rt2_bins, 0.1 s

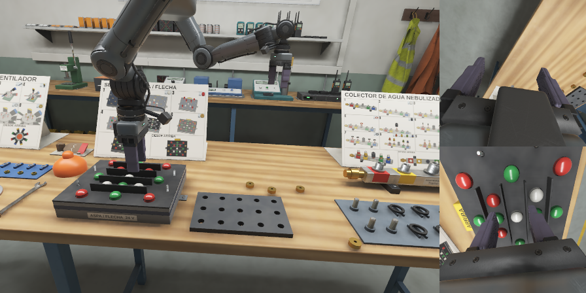R -129 -358 105, 0 0 -100, -30 -96 0, 53. L 460 -51 270, 0 0 -100, 0 -100 0, 94. Base. Camera -104 -979 399, 30 88 -38, 95 -30 4

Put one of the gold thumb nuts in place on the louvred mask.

0 143 126 129 128 128 141 145 128 128 128 128 128 128 0 128 128 128
